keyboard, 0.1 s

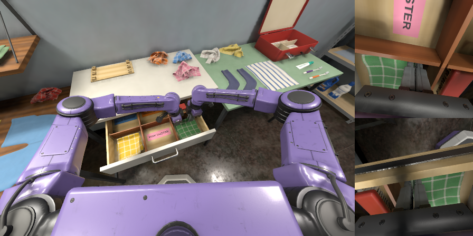R 81 627 387, -13 99 -4, 34 0 -94, 10. L -1 627 356, 13 99 5, -34 0 94, 6. Base. Camera 650, 0 85 53, 100 0 0

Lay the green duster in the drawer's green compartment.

R> z2 L> z12
